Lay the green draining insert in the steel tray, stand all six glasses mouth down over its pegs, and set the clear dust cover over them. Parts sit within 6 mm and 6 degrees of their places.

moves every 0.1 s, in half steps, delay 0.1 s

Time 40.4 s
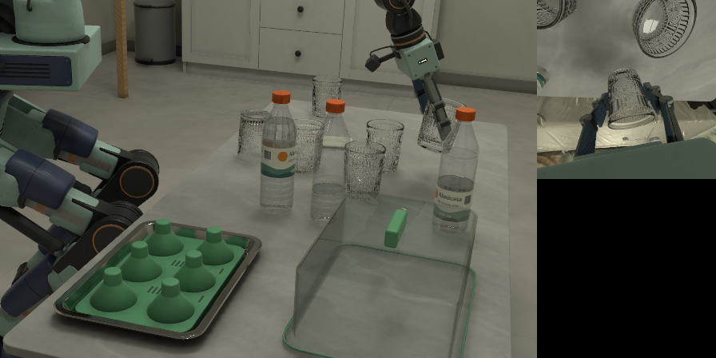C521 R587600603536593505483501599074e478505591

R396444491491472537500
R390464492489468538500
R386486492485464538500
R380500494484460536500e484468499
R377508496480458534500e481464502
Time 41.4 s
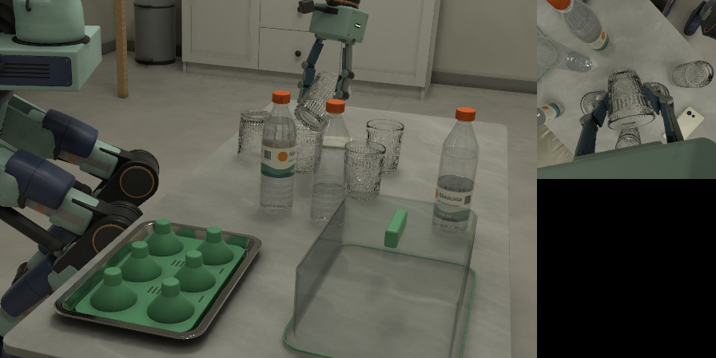C521 R528594599481596477427502569074e468484594

R403560468468480526500e522522527
R407570462467484524500
R411576460466486522500
R411574462466486522500
R426562469471488518500
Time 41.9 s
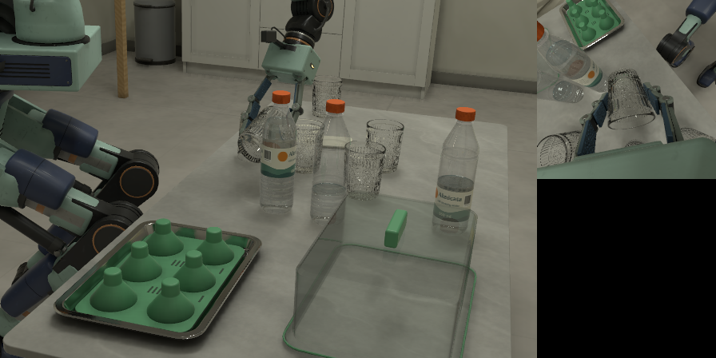C521 R500613589467576444415502552074e476493605

R440550475477490513500
R465528486486494509500
R484512494
hold
R497500499
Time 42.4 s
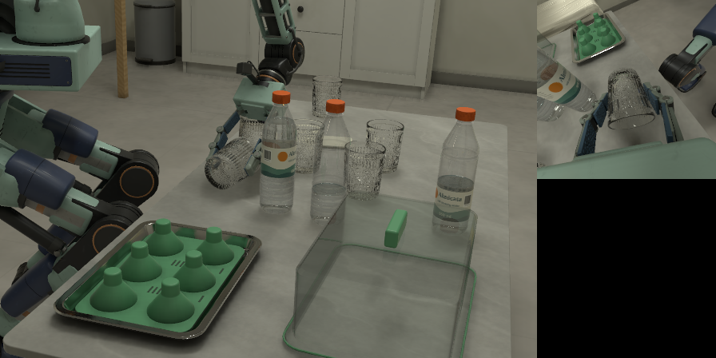C521 R488622584465564431411501547074e479500610

hold
hold
hold
R500502500498500501500
R497506499
R497514499
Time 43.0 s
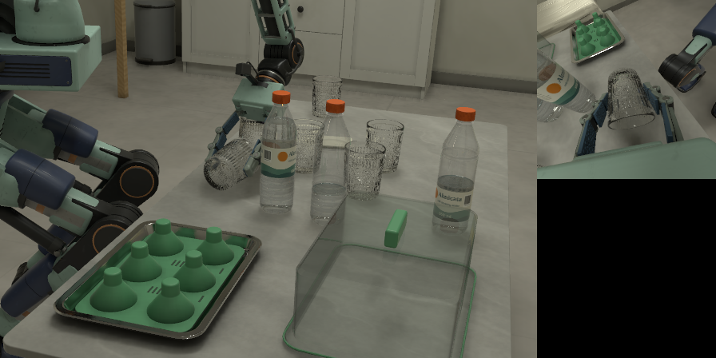C521 R488623584464563431412501547074e480501610

R500518500
R501514502
R500508500500500500514
hold
hold
